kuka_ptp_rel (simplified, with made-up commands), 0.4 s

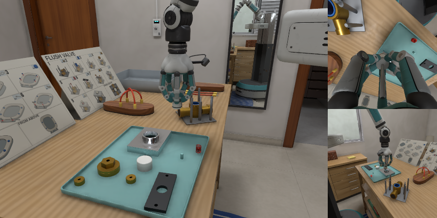R joints -14 42 111 1 27 -90, 527 124 142, 0 1 -100, -23 97 1, 25, tips 0 -21 146, 21 -7 144, 12 17 146, -11 16 146, -19 -6 146. Torso joints 872. Base. Camera -31 593 372, 75 -56 -35, -60 -80 -1

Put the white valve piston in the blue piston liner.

PTP_REL {A1 11.33, A2 0.88, A3 -5.98, A4 -0.08, A5 5.13, A6 -11.24}
GRIP(9.9)
SET_thumb({thumb_x 0.0, thumb_y -4.0, thumb_z 3.0})
SET_index({index_x 4.9, index_y -2.1, index_z 4.0})
SET_middle({middle_x 2.9, middle_y 4.0, middle_z 5.0})
SET_ring({ring_x -3.1, ring_y 3.9, ring_z 5.0})
SET_little({little_x -5.0, little_y -1.1, little_z 5.0})
